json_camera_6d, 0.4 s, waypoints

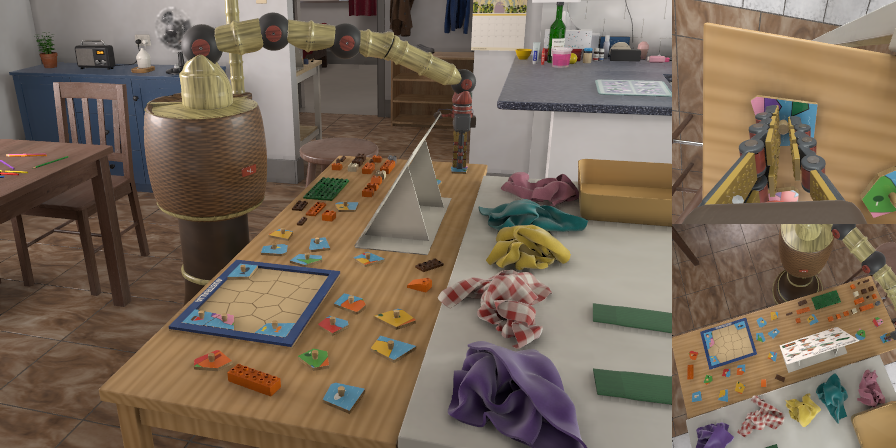R 426 -210 2308, 2 92 38, -10 38 -92, 9. Base. Camera 725, -3 -92 -38
{"arm": {"position": [0.426, -0.210, 2.308], "rotation": [0.995, 0.015, -0.100, -0.098, 0.382, -0.919], "gripper": 0.009}, "base": [0.000, 0.000, 0.000]}

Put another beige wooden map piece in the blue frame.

{"arm": {"position": [0.420, -0.268, 2.283], "rotation": [0.995, 0.015, -0.100, -0.098, 0.382, -0.919], "gripper": 0.000}, "base": [0.000, 0.000, 0.000]}
